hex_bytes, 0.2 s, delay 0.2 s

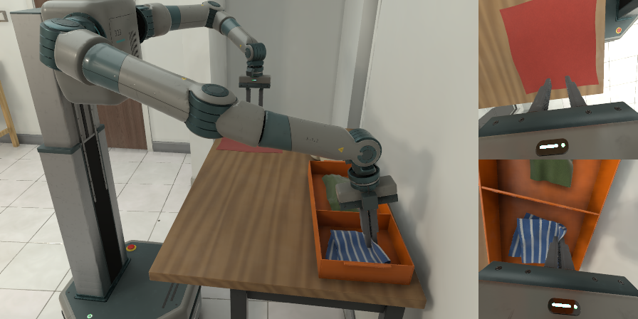R 323 597 732, 22 97 -3, 97 -23 -5, 3. L 61 543 1513, -1 100 -5, -99 0 14, 36. Base. Camera 625, 0 45 89, 100 1 0

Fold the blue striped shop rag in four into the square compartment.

8018008007FE7E591EFEA800800800800800800B79800800800
